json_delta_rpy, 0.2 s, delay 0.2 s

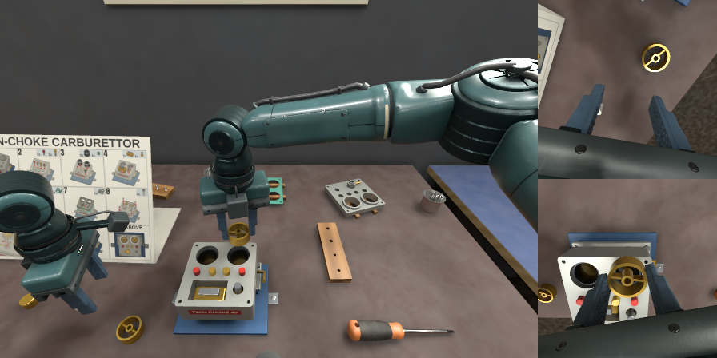R 433 58 156, 0 1 -100, 21 -98 -1, 42. L 341 307 106, 0 0 -100, -97 -23 0, 54. Base. Head 0 37. Camera 116 0 518, 80 0 -60, 0 -100 0

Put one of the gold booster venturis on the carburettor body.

{"right": {"position": {"x": -1.5, "y": -0.2, "z": -6.9}, "rotation": {"roll": -0.1, "pitch": -0.1, "yaw": 0.9}, "grip": 0.29}}
